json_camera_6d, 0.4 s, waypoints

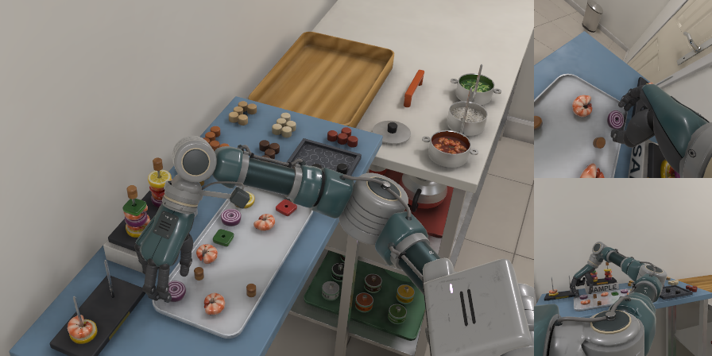R -161 179 1210, -1 76 65, -50 56 -66, 46, tips 15 16 124, 24 77 125, 7 78 125, -10 40 66, -21 39 59. Base. Camera 957, 0 -76 -65
{"arm": {"position": [-0.161, 0.179, 1.210], "rotation": [0.867, 0.332, -0.371, -0.497, 0.564, -0.659], "gripper": 0.046, "thumb": [0.015, 0.016, 0.124], "index": [0.024, 0.077, 0.125], "middle": [0.007, 0.078, 0.125], "ring": [-0.010, 0.040, 0.066], "little": [-0.021, 0.039, 0.059]}, "base": [0.000, 0.000, 0.000]}

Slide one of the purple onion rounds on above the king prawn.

{"arm": {"position": [-0.161, 0.193, 1.223], "rotation": [0.867, 0.332, -0.371, -0.498, 0.564, -0.659], "gripper": 0.046, "thumb": [0.015, 0.016, 0.124], "index": [0.024, 0.077, 0.125], "middle": [0.007, 0.078, 0.125], "ring": [-0.010, 0.040, 0.066], "little": [-0.021, 0.038, 0.059]}, "base": [0.000, 0.000, 0.000]}
